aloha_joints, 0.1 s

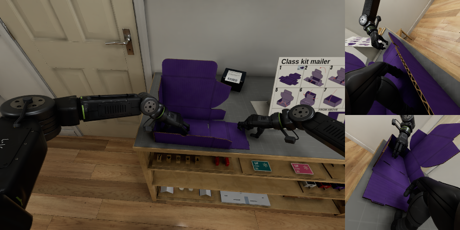R joints 63 58 -78 78 126 -50 -71, 551 -262 14, 8 19 -98, 37 91 21, 22, tips 13 15 91, 13 63 91, 5 36 62, -8 34 56, -18 33 50. L joints 80 34 -101 90 100 -37 -45, 532 38 12, 20 -2 -98, -3 100 -3, 81, tips 11 12 103, 20 -89 104, 5 -89 105, -9 -34 55, -18 -32 50. Torso joints 678. Base. Head 6 46. Camera 129 8 530, 69 7 -72, 11 -99 0
[1.402, 0.599, -1.756, 1.573, 1.744, -0.640, -0.794, 1.00, 0.011, 0.012, 0.103, 0.020, -0.089, 0.104, 0.005, -0.089, 0.105, -0.009, -0.034, 0.055, -0.018, -0.032, 0.050, 1.107, 1.013, -1.366, 1.358, 2.200, -0.874, -1.243, 0.27, 0.013, 0.015, 0.091, 0.013, 0.063, 0.091, 0.005, 0.036, 0.062, -0.008, 0.034, 0.056, -0.018, 0.033, 0.050, 0.678, 0.000, 0.000, 0.000, 0.105, 0.803]

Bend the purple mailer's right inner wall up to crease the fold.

[1.387, 0.584, -1.762, 1.545, 1.748, -0.643, -0.808, 1.00, 0.016, 0.008, 0.104, 0.020, -0.089, 0.104, 0.006, -0.092, 0.107, -0.009, -0.034, 0.056, -0.018, -0.033, 0.050, 1.110, 1.002, -1.365, 1.342, 2.200, -0.882, -1.244, 0.27, 0.013, 0.016, 0.090, 0.013, 0.063, 0.091, 0.005, 0.036, 0.062, -0.008, 0.034, 0.056, -0.017, 0.032, 0.050, 0.677, 0.000, 0.000, 0.000, 0.105, 0.803]
